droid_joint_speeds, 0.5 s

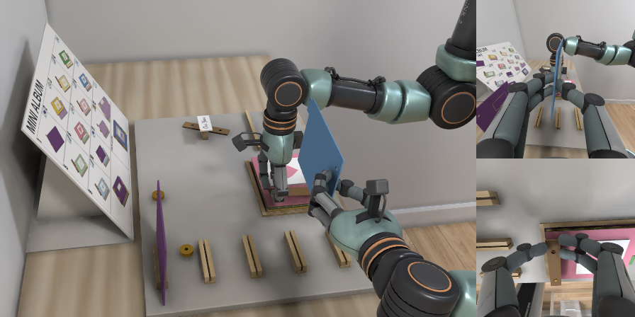R joints 1 -2 103 -2 -103 90, 422 -225 854, 1 1 -100, -1 -100 -1, 15, tips 0 -20 130, 12 12 132, -12 12 132. L joints -4 2 107 86 -87 8, 407 13 1057, 7 -99 -9, -99 -6 -8, 0, tips 0 6 145, 12 -6 147, -12 -7 146. Torso joints 813. Base. Camera 669 601 1554, -17 -79 -59, -98 19 3

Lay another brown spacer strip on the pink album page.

[0.00, 0.00, -0.03, 0.00, 0.04, 0.00, 0.99, 0.000, 0.000, 0.000, 0.000, 0.000, 0.000, 0.000, 0.000, 0.000, 0.00, 0.00, 0.00, 0.00, 0.00, 0.00, 1.00, 0.000, 0.000, 0.000, 0.000, 0.000, 0.000, 0.000, 0.000, 0.000, 0.000, 0.000, 0.000, 0.000]
